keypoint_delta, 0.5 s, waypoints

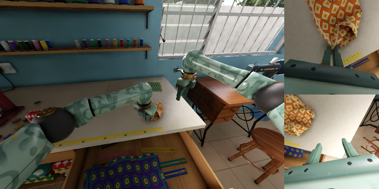R 234 330 454, 0 100 1, 76 0 65, 60. L 27 421 367, 12 98 18, 83 0 -55, 8. Base. Head -10 35. Camera 586, 0 57 82, 100 0 0

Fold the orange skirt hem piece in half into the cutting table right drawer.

R500500500 L464494490495502496505501494 E499500
